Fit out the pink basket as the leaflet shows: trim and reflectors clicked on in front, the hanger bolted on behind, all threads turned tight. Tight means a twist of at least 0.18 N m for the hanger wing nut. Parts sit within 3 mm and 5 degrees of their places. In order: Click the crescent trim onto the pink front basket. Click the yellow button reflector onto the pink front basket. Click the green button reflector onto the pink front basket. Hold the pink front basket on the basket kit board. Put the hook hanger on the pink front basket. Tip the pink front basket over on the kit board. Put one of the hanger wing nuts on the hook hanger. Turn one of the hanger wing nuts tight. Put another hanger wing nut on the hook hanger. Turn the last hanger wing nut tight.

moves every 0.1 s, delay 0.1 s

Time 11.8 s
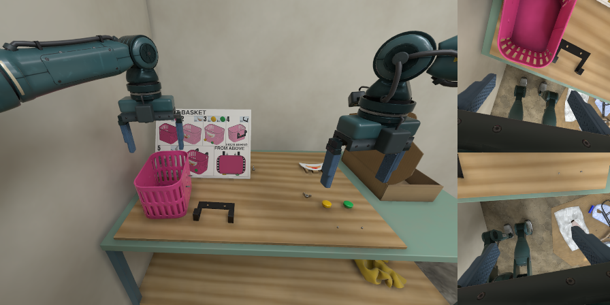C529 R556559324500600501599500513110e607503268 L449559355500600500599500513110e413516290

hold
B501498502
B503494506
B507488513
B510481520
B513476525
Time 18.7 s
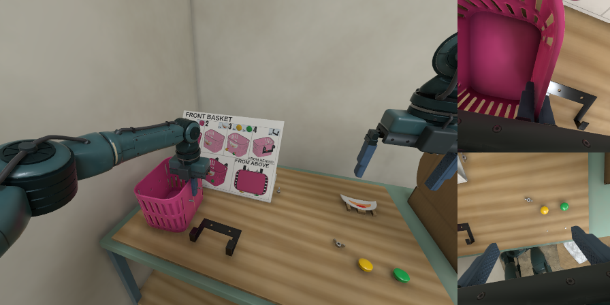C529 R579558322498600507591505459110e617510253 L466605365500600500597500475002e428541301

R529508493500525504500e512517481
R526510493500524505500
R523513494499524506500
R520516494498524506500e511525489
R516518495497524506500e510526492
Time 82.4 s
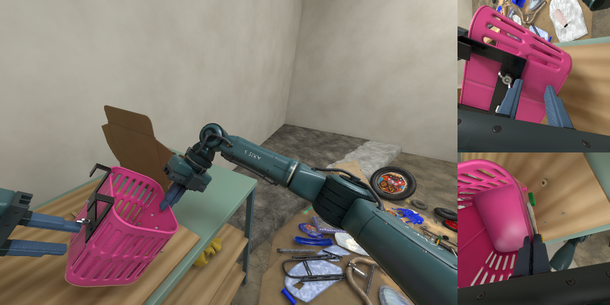C529 R453590335441571462560570538002e547565315 L422579307559571539450570450034e360547218

L509487510496495498500
L513487504497496497500
L516489497497496497500
L516492492497495497500
L515495489497495498500
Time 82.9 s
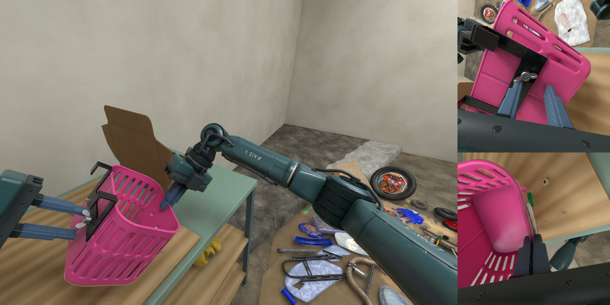C529 R454590335441571461559571538002e547565315 L427574309559571539457568441034e359546222

L513497486496496498500
L511500483496497497500
L506505482496496497500
L499509484497496497500
L493512488496496498500
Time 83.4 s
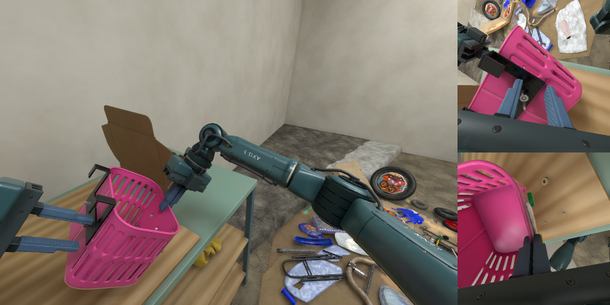C529 R453590335442572462560570539002e547565315 L432574302559570539465566433034e360547216

L489513493496496498500
L487510500496496498500
L487507506496496498500
L487505509496496498500
L488504511496495498500
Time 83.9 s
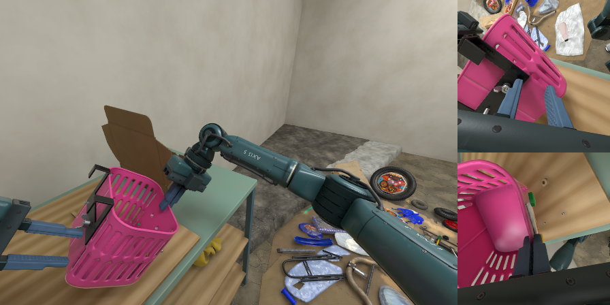C529 R453590335441572464562569538002e547565315 L426579301559571538473563427034e360548213

L491499514496495498500
L497494516496495498500
L503490515497495498500
L508487511497496497500
L513487505497496497500
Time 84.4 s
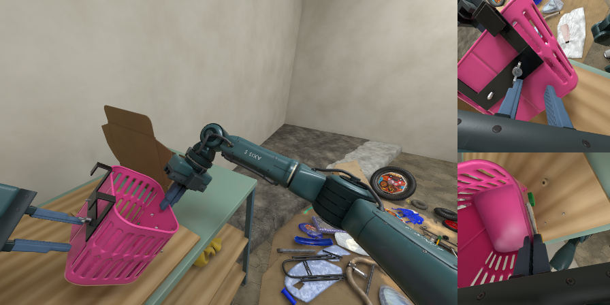C529 R453590336440571463560571537002e547565315 L425576308559571538483558420034e360547220

L515489499497495498500
L516491494497495498500
L516492492497496497500
L515495488497496497500
L512499485496496498500
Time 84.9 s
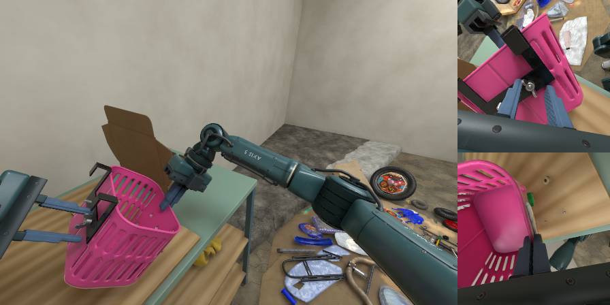C529 R453590335441571462560570539002e547565315 L432572306559570539491554416034e359546222

L505504483496496498500
L500508483496496497500
L494511488496496497500
L489512494496496498500
L487511499496496498500
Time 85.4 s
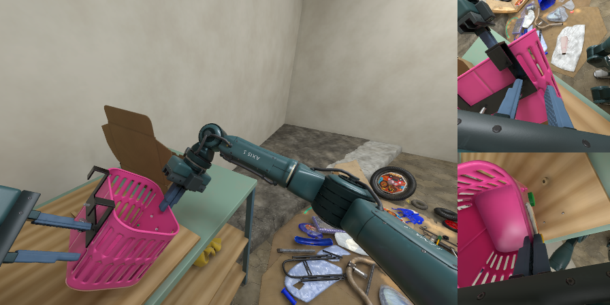C529 R453590335442572463561569539002e547565315 L432575300559570539500548412034e360547214

L487509503496496498500
L486507507496495498500
L487505510496495498500
L491500514496496497500
L497494516497496498500
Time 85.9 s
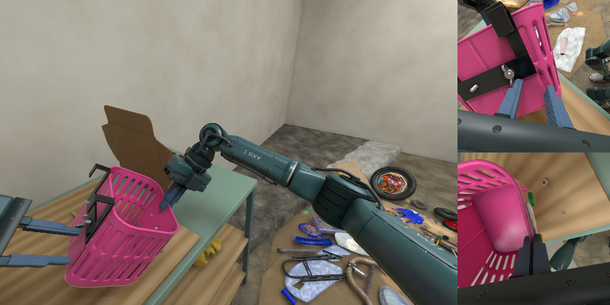C529 R453590335441572463561570538002e547565315 L426579302559571538509542410034e360547215

L503490515497495498500
L509487511497495498500
L512487507497495498500
L514488502496495498500
L516488498496496497500
